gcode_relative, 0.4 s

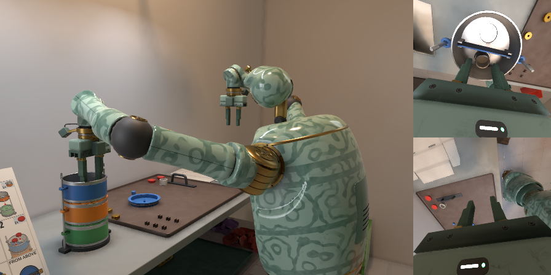R 464 -354 308, -1 0 -100, -100 -1 1, 36. L 557 365 196, 0 0 -100, 1 -100 0, 44. Base. Camera -223 1046 462, 50 -85 -14, -86 -51 1

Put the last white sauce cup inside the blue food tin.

T2 G91 G1 X-0.1 Y-0.5 Z52.9
